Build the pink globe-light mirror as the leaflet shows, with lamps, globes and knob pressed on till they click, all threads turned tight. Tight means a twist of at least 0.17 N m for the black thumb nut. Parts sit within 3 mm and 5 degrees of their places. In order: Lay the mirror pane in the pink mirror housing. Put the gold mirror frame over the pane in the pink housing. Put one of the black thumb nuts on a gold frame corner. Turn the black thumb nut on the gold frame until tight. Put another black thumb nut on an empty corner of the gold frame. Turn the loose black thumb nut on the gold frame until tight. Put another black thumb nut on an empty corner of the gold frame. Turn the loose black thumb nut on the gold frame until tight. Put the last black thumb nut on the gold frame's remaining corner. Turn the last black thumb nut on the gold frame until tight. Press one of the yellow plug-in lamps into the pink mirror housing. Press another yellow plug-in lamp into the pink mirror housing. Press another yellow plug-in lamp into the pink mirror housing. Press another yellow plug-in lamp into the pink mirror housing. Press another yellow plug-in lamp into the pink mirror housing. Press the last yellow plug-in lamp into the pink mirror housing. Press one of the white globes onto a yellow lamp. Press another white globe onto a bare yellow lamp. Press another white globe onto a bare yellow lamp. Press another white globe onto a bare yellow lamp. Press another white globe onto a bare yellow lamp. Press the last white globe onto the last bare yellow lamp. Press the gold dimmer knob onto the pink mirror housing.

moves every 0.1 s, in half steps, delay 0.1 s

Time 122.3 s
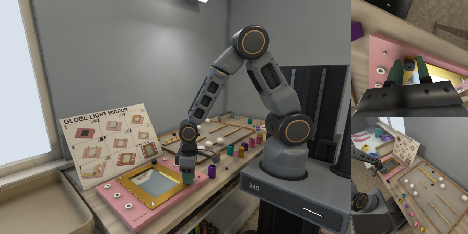C515 R510605408500600500479499402034e558485407

hold
hold
hold
R500502500
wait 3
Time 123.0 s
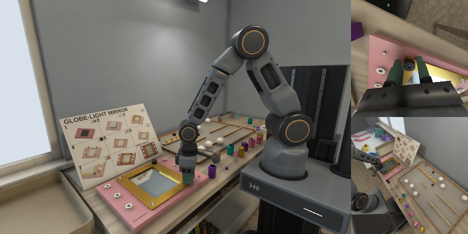C515 R510606408500600499478499402034e558485407

R500500500500500500483
hold
hold
hold
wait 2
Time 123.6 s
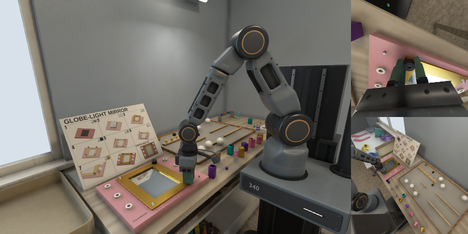C515 R510606408500600499478499402024e558485407

R500500500500522500500
R500500500500564500504
R500500500500598500500
R500500500500610500500
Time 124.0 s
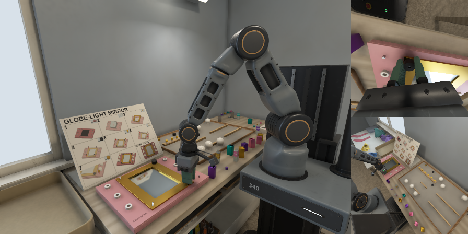C515 R510606408499600500443499418024e558485407

R500500500500610500500
R500500500500610500500
R500500500500610500500
R500500500500610500500
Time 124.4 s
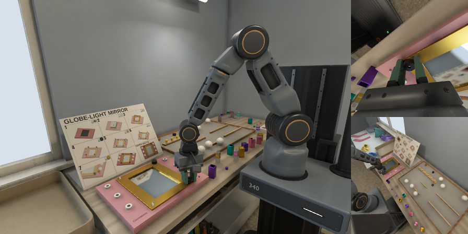C515 R510606408499600500401499483024e558485407

R500500500500610498500
R500500500500610498500
R500500500500610498500
R500500500500610498500
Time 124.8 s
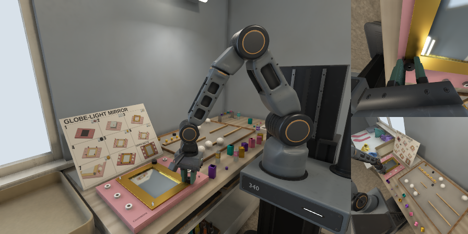C515 R510606408499600501418499558024e558485407

R500500500500610498500
R500500500500610498500
R500500500500610500500
R500500500500610500500
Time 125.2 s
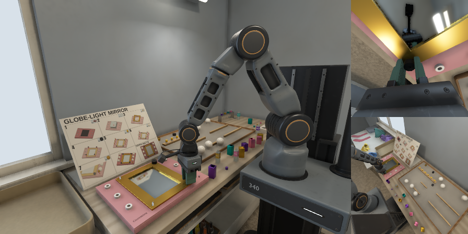C515 R510606408500600501474499596024e557485407

R500500500500610500500
R500500500500610500500
R500500500500610500500
R500500500500610500500
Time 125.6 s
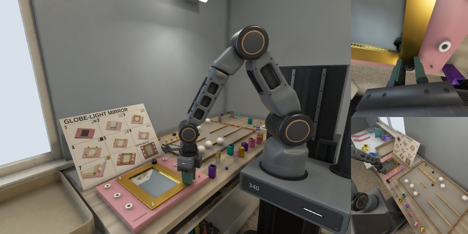C515 R510606408500600501550499587024e557485407

R500500500500610500500
R500500500500610500500
R500500500500612500500
R500500500500612500500
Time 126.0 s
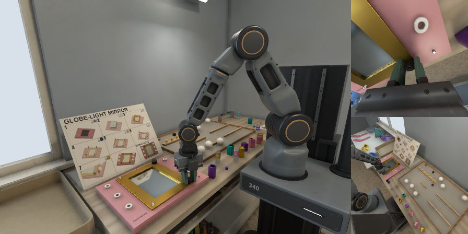C515 R510606408501600500597499526024e557486407

R500500500500610500500
R500500500500610498500
R500500500500610498500
R500500500500610500500
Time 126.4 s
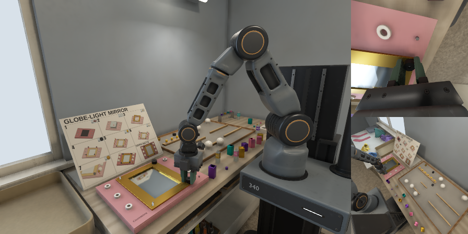C515 R510606408500600500580500441024e557486407

R500500500500610500500
R500500500500610500500
R500500500500586500500
R500500500500544500500
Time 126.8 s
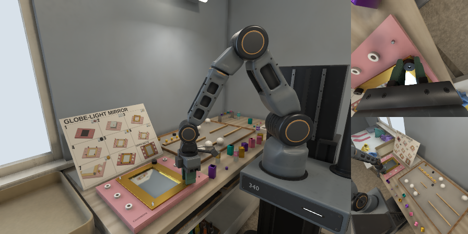C515 R510606408500600500520500402024e557485407

hold
hold
R500500500500500500510
hold
hold
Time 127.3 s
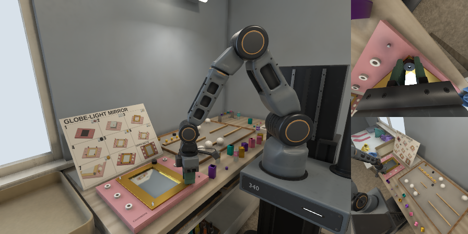C515 R510606408500600500515500401024e557485407

hold
R500500500500492500500
R500500500500456500500
R500500500500416500500
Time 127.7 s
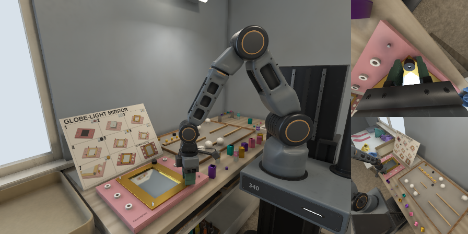C515 R510606408500600500520500402034e557485407

R500500500500394500500
R500500500500390500500
R500500500500390500500
R500500500500390500500
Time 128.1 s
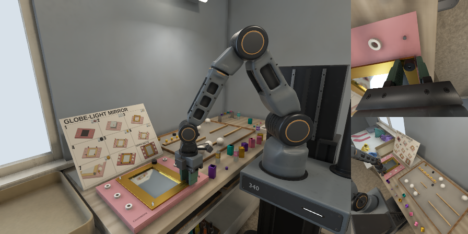C515 R510606408500600500575500433034e557486407

R502500500500390500500
R502500500500390500500
R500500500500390500500
R498500500500390500500
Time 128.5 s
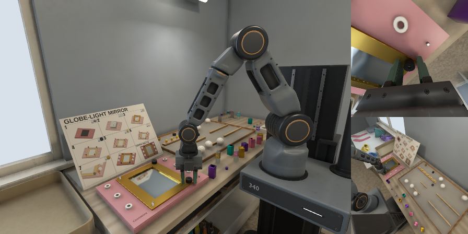C515 R510606408500600500600500506034e557486407

R500500500500390500500
R500500500500390500500
R500500500500390500500
R500500500500390500500
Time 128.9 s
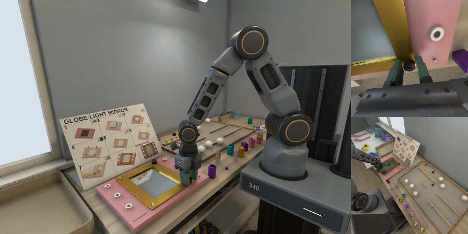C515 R510606408500600501558499581034e557486407

R500500500500390500500
R500498500500390500500
R500500500500390500500
R500500500500390500500
